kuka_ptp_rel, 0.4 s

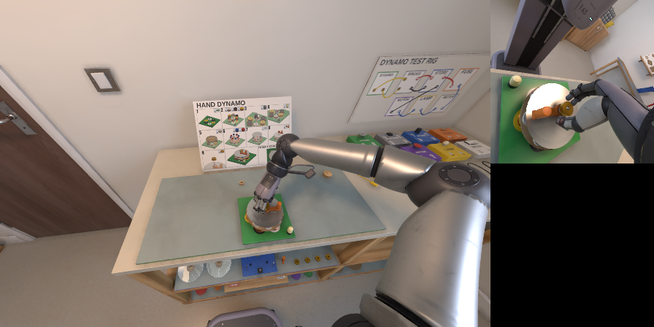R joints 122 49 53 101 -34 -76 -97, 409 -116 87, 1 -1 -100, -64 77 -1, 32, tips 12 17 105, 20 61 105, 5 61 105, -8 34 55. Torso joints 668. Base. Camera 133 -13 545, 72 -9 -69, -13 -99 0

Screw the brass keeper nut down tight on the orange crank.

PTP_REL {A1 -3.38, A2 -11.76, A3 4.06, A4 -4.09, A5 -10.53, A6 -18.51, A7 -32.37}
GRIP(25.3)
SET_thumb({thumb_x 0.1, thumb_y 5.9, thumb_z 0.0})
SET_index({index_x 0.0, index_y -4.9, index_z 0.0})
SET_middle({middle_x 0.0, middle_y -3.5, middle_z 0.1})
